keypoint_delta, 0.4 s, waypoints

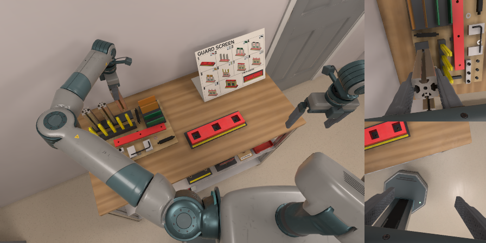R 433 706 352, 0 100 0, 100 0 -1, 128. L -343 838 592, -13 99 -5, 41 1 -91, 40. Base. Camera 1084, -3 89 46, 100 3 0

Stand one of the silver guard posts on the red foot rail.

R500500500 L661497447495500509503501490 B500500500
